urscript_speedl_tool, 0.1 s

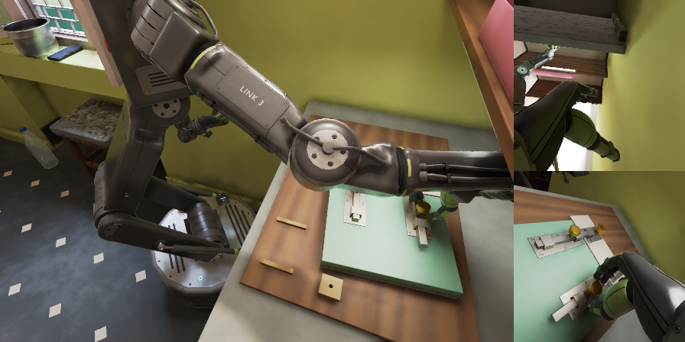R 336 463 340, 0 100 -1, -25 1 97, 36, tips 14 22 124, 24 73 125, 5 73 125, -10 41 60, -22 40 55. L -130 547 919, 47 -73 50, -76 -3 65, 96, tips 15 12 123, 21 -106 124, 4 -106 125, -13 -107 122, -28 -104 102. Base. Camera 1344, -2 72 70, 100 3 0

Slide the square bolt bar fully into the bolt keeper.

speedl(in_tool([0.004, -0.002, -0.001, 0.00, 0.00, 0.00]), a=5) # right
rq_move(163) # right
set_thumb([0.000, 0.000, 0.000]) # right
set_index([0.000, 0.000, 0.000]) # right
set_middle([0.000, 0.000, 0.000]) # right
set_ring([0.001, 0.009, 0.008]) # right
set_little([-0.008, -0.002, 0.011]) # right
speedl(in_tool([-0.007, 0.001, -0.003, 0.00, 0.00, 0.00]), a=5) # left
rq_move(0) # left
set_thumb([0.000, 0.000, 0.000]) # left
set_index([0.000, 0.000, 0.000]) # left
set_middle([0.000, 0.000, 0.000]) # left
set_ring([0.000, 0.000, 0.000]) # left
set_little([0.000, 0.000, 0.000]) # left
set_base([0.000, 0.000, 0.00])
